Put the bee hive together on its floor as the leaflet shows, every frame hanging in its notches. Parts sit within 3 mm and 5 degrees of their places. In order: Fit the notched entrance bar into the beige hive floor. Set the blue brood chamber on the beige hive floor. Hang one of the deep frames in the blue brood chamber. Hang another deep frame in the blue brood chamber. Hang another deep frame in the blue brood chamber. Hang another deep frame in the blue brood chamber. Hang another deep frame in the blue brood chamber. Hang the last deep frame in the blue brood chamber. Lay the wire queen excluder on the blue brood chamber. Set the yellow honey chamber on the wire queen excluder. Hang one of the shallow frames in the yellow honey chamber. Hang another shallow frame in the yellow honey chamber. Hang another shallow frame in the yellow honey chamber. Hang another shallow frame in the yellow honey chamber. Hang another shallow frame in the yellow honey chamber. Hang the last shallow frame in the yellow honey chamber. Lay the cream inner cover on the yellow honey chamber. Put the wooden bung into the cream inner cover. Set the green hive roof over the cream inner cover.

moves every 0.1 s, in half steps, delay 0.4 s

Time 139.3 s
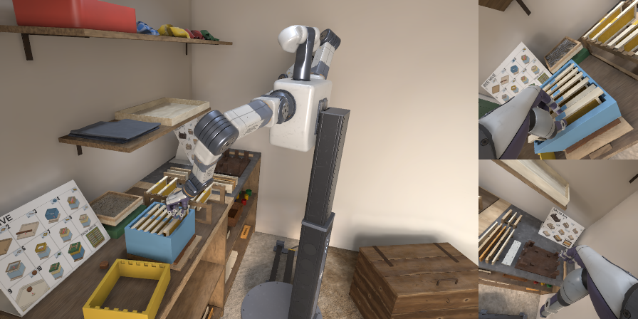C522 R547598704500600500414500551096t515488623i521606624m504606625r487607622l472604602e616493658 L444668502497600497595502470002t516465624i516441626m507456565r490458558l478459552e486560440

hold
hold
L497498500498500501500
L496500501497500502500
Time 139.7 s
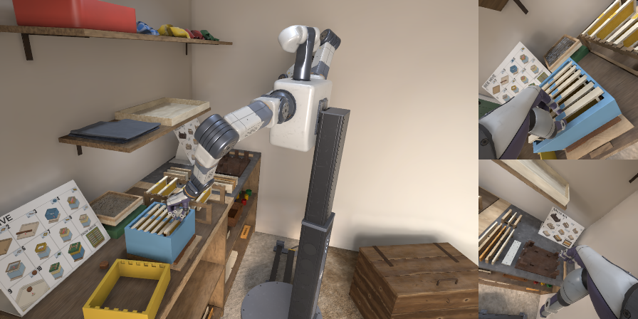C522 R547598704500600500414500551096t515488623i521606624m504606625r487607622l472604602e616493658 L445670502497600495595502470002t516465624i516441626m507456565r490458558l478459552e486563440

L497502502496500501500
L498504501496500501500
hold
hold
